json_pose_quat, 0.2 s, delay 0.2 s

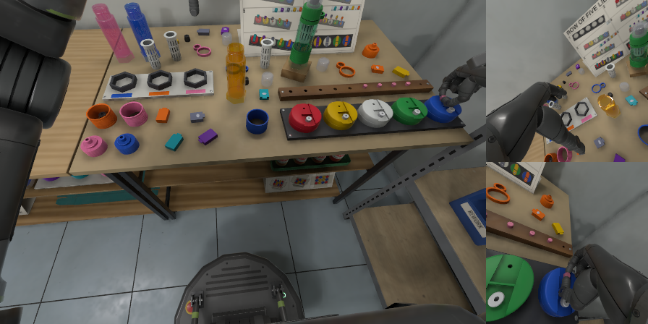R 539 -630 838, 6 -2 -100, 94 -34 6, 1, tips 18 34 106, 19 57 108, 6 45 65, -10 42 57, -22 41 52. L 604 26 1077, 0 0 -100, -100 0 0, 96, tips 15 12 123, 21 -106 124, 4 -106 125, -13 -107 122, -28 -104 102. Base. Camera 159 -11 1232, 50 -7 -86, -10 -99 2
{"right": {"position": [0.539, -0.630, 0.838], "rotation": [0.024, 0.819, 0.573, 0.017], "gripper": 0.001, "thumb": [0.018, 0.034, 0.106], "index": [0.019, 0.057, 0.108], "middle": [0.006, 0.045, 0.065], "ring": [-0.010, 0.042, 0.057], "little": [-0.022, 0.041, 0.052]}, "left": {"position": [0.604, 0.026, 1.077], "rotation": [0.000, 0.707, -0.707, -0.001], "gripper": 0.096, "thumb": [0.015, 0.012, 0.123], "index": [0.021, -0.106, 0.124], "middle": [0.004, -0.106, 0.125], "ring": [-0.013, -0.107, 0.122], "little": [-0.028, -0.104, 0.102]}, "base": [0.000, 0.000, 0.000]}

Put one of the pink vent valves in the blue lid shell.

{"right": {"gripper": 0.003, "thumb": [0.018, 0.033, 0.106], "index": [0.018, 0.059, 0.108], "ring": [-0.010, 0.043, 0.057], "little": [-0.021, 0.041, 0.052]}}
